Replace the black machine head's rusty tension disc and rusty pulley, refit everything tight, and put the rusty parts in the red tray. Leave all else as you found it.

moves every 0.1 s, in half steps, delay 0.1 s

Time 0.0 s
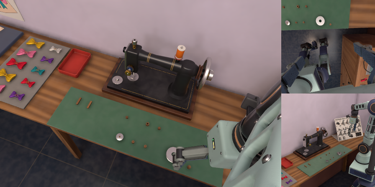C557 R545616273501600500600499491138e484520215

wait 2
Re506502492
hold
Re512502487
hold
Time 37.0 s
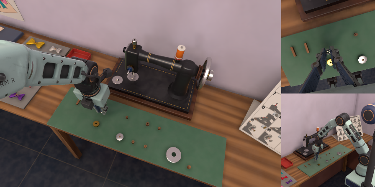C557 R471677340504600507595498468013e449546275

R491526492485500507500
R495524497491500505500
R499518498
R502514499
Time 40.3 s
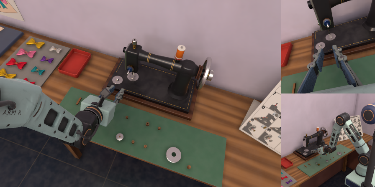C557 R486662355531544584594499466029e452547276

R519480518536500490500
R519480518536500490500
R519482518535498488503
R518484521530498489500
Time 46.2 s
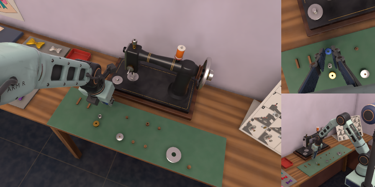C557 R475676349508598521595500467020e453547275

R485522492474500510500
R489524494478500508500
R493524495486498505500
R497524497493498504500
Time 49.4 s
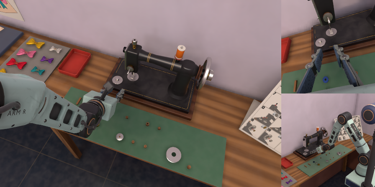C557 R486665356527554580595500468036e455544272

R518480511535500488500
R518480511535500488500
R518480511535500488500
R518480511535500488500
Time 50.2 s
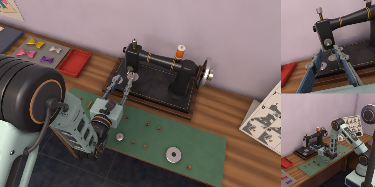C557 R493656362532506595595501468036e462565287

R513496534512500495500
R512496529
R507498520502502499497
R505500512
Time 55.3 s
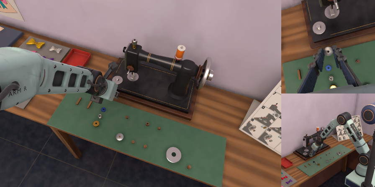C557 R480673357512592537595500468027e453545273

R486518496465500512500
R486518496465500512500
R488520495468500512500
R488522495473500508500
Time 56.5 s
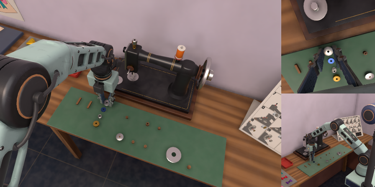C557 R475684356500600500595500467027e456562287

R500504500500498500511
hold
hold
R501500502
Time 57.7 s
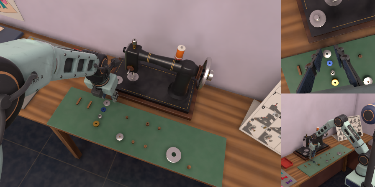C557 R479676357510595529595500468038e454548276

R515480505535500488500
R512480505535500488500
R515480505533500490500
R517482507533500490500
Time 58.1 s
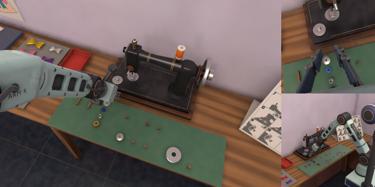C557 R482671358518583553595500468038e453543271

R515482505535500488500
R515480505535500488500
R517480504535500488500
R515480505535500488500e501516520
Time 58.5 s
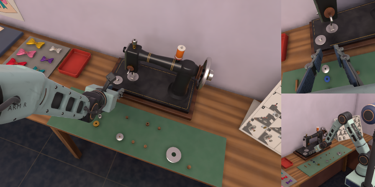C557 R485667359524565572595500468038e455543271

R515480505536500487500e501524526
R512480505535500488500e508532530
R517480504535502488500e513538534
R517478504536502490500
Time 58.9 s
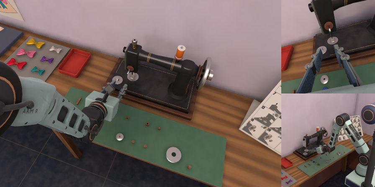C557 R488662360529541586595500468038e456549277

R515480505538500488500
R517480507536500487500
R515482508534500487500
R516484512530500489500
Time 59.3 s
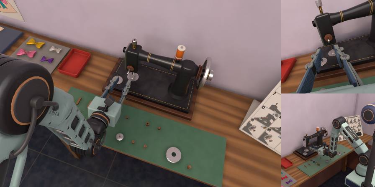C557 R491658361531515594595500468038e460560285

R517488522523500493500
R516492531517500496500
R513494534510500496500
R511498530
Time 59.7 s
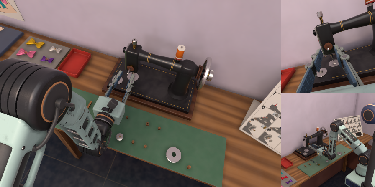C557 R495656367532501595595500468038e462568289

R507500520
R505500512
hold
hold
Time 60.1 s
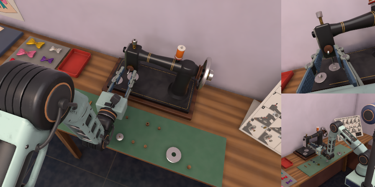C557 R496656370532500595595500468038e463569289

hold
R501500504
R502500509
R503500513
R503500513
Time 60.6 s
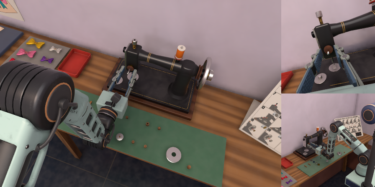C557 R496655372532500595595500468038e463569290

R505502512
R502502509
R501500504
hold
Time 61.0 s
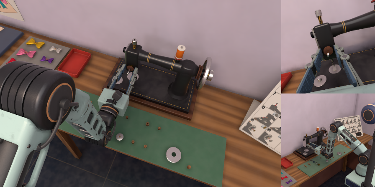C557 R497656374532501595595500468038e463570290

R500500500503502500462
hold
R500500500500500500500
R500500500
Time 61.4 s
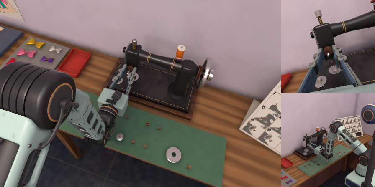C557 R497656374532500595595500468027e463570290

hold
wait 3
R498500494
R497500487
R493500477
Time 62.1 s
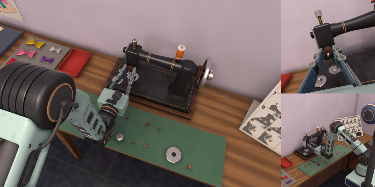C557 R497656373532500595595500468026e463570290

R489500470
R486500462
R480500459497498500500
R470500465491496502500
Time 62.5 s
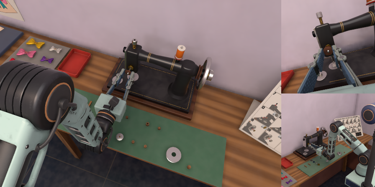C557 R494656365532500595595500468026e462568289

R461500476487494503500
R447502491481490506500
R438502501474488507500
R431502509470486508500
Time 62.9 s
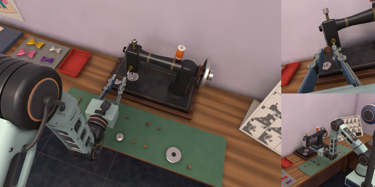C557 R484656361526513596596500474026e457558284

R427502513467486510500
R425502515467486510500
R425502512467484510500
R425502515465484509500
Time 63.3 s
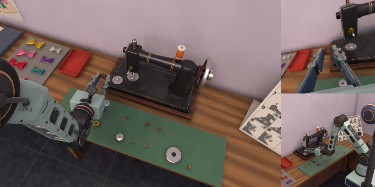C557 R468657364514537592599502484026e451545274

R429504519467486508500
R433508527466488506500
R438512535464490505500
R444516546463494503500
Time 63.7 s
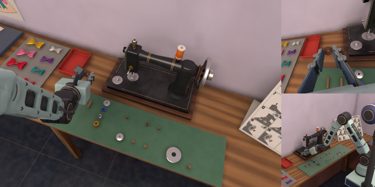C557 R453658370503559580600504493026e446540269

R446522557463498503500
R449524563463500500500
R452524563463498497500
R450524565463498497500
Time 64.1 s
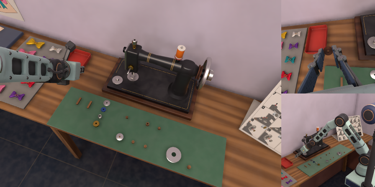C557 R441662383501580560600503493026e438548278

R455524564465500499500
R458520558470500499500
R465514549476500500500
R475508535483500499500
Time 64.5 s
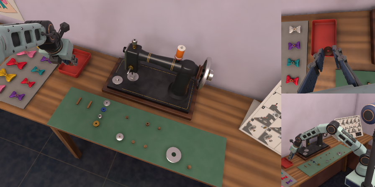C557 R432667396502593538600501493026e433567292

R484506522489498499500
R494502511
hold
hold
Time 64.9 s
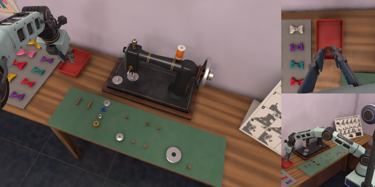C557 R429669400502595530600500494026e432574295

hold
R500508500
R500518500
R500530500
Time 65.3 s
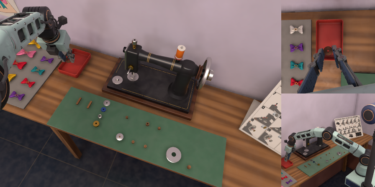C557 R429670400502595531600500494026e432575295

R500536500
R500542500
R500542500
R500536500
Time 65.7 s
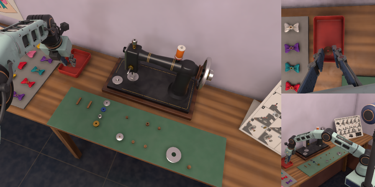C557 R429678400502595531600500494026e432579297

R500526500
R500516500
R500508500
hold
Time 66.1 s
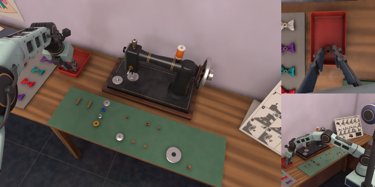C557 R429683400502595531600500494026e432581298

hold
R500500500
hold
R500500500500500500514
R500500500500500500507
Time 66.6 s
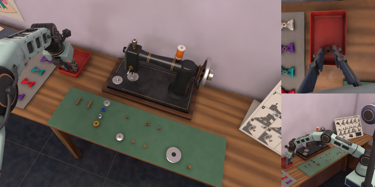C557 R429683400502595531600500494029e432581298

hold
hold
hold
R500492500
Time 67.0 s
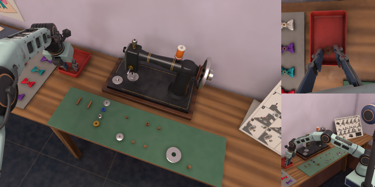C557 R429683400502595531600500494034e432581298

R500482500
R500466500
R500456497
R508452488498502501500
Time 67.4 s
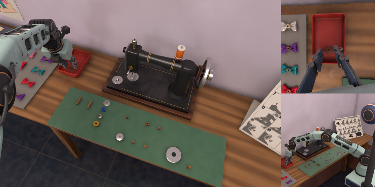C557 R429677400502595531600500494034e432577297

R519456476
R531466460496504501500
R542480442491506502504
R556494427491506502500
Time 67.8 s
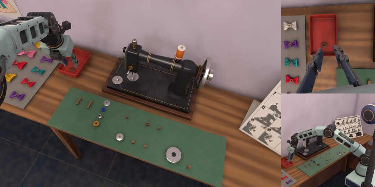C557 R436669391502596528600501491035e436566291

R562502419491506502500
R565506414490508504497
R564506415487508503500
R564506415489508502500
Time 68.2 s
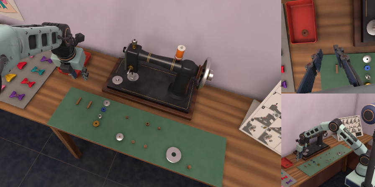C557 R450670372501598522599502485035e443554283

R564506415489508502500
R565506414489508502500
R565506414489508502500
R565506414487508501500
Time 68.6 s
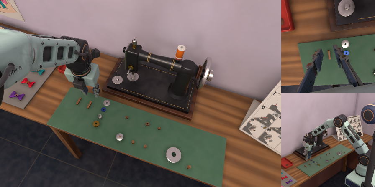C557 R464671353500599515598503479035e451547276

R564506415489508499505
R565506417490508501500
R565506417490508501503
R562508419487508501500
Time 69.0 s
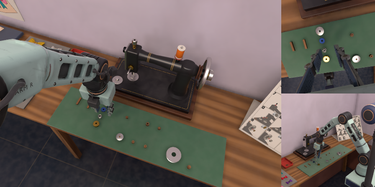C557 R478673334500600508596502473039e457542269

R558510423489506499500
R550512435492506499500
R537512452493504501500
R522514470496504501500
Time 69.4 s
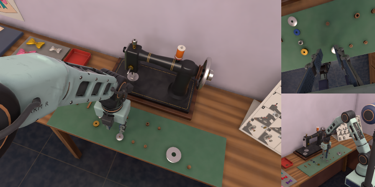C557 R489675320500600501595500469038e462541265

R511512485497502500500
R503506495
R500502500
hold
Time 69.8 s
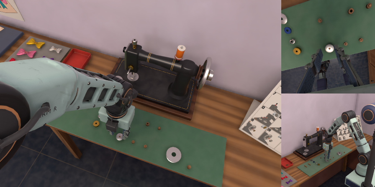C557 R490677318500600500595500468038e463541266

hold
R502504499
R502508499
R503512497
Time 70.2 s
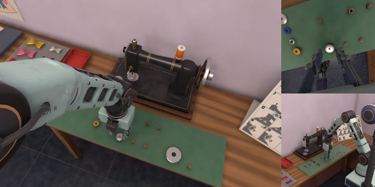C557 R490678318500600500595500468038e463542266

R503514497
R502516499
R502514499
R502510499
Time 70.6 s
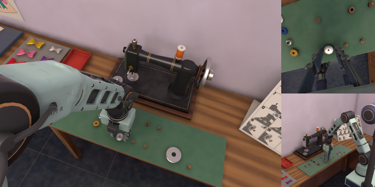C557 R491681317500600500595500468038e464543268

R500508500
hold
hold
R500498500500500500462
